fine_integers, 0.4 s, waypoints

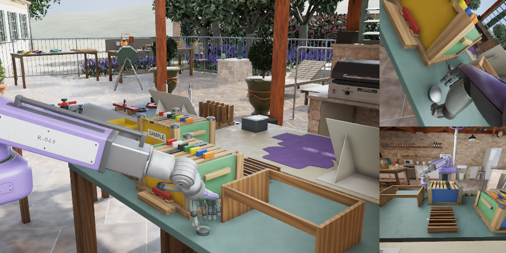R 566 -298 819, 5 -10 -99, 91 42 0, 55, tips 15 12 122, 21 82 123, 4 82 123, -13 82 120, -27 84 106. Base. Camera -146 -1085 1398, 62 74 -25, 76 -65 0
56626,-29848,81856,16415,25696,-844,5508,1543,1231,12212,2082,8229,12297,412,8249,12296,-1261,8249,11967,-2726,8406,10578,0,0,0

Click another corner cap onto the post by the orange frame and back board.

56606,-29876,79791,16416,25687,-844,5520,1548,1280,12210,2081,8190,12295,417,8235,12293,-1258,8269,11968,-2719,8405,10584,10,3,0
